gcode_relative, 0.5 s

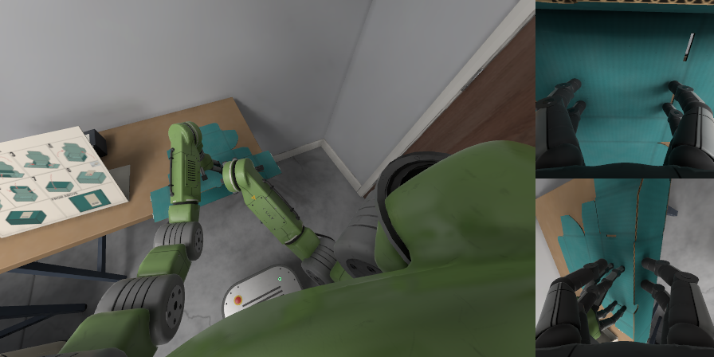R 501 -71 78, 57 0 -82, -82 1 -57, 47, tips 18 -31 147, 18 32 147, -18 32 147, -18 -31 146. L 576 31 15, 1 0 -100, -1 100 0, 122, tips 19 69 146, 18 -69 146, -18 -69 147, -18 69 146. Base. Camera 91 -29 688, 48 -21 -85, -41 -91 0

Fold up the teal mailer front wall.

T1 G91 G1 X17.9 Y0.2 Z-7.0 A0.0 B0.0 C0.0 S41.4
T1 M100 (index) 0.0 -0.7 0.0
T1 M100 (middle) 0.0 -0.9 0.0
T2 G91 G1 X0.0 Y0.0 Z0.0 A0.0 B0.0 C0.0 S106.9
T2 M100 (thumb) -1.0 -1.7 0.2
T2 M100 (index) 0.0 1.4 1.7
T2 M100 (middle) 0.0 1.0 1.1
